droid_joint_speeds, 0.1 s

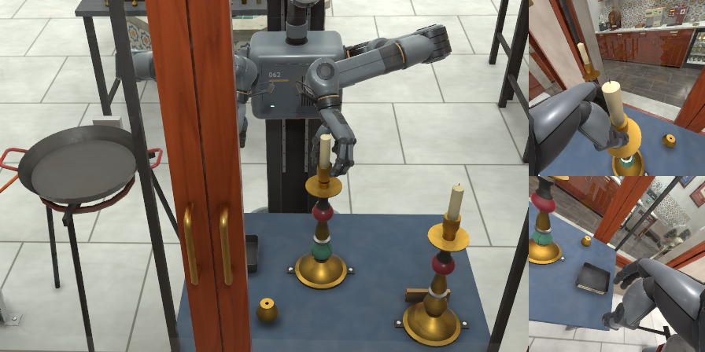R joints 72 89 -41 135 -100 96 -99, 411 -173 249, 0 0 -100, 95 -32 0, 60, tips 17 8 123, 27 85 125, 6 85 124, -13 40 67. L joints 118 60 -92 110 76 -81 132, 630 56 359, 34 -32 -88, -69 -73 0, 42, tips 16 -18 123, 26 -76 125, 6 -76 125, -13 -40 61. Torso joints 520. Base. Camera 1890 -48 1314, -79 -3 -61, -1 100 -3

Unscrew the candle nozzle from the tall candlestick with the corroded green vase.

[0.02, -0.02, 0.00, 0.01, 0.00, 0.03, 0.02, 0.37, 0.000, 0.000, 0.000, 0.000, 0.000, 0.000, 0.000, 0.000, 0.000, 0.000, 0.000, 0.000, -0.32, 0.53, 0.21, -0.01, 0.52, 1.28, -2.08, 0.57, 0.007, -0.010, 0.001, 0.000, 0.000, 0.000, 0.000, 0.000, 0.000, 0.000, 0.000, 0.000, -0.001, 0.000, 0.000, 0.00]
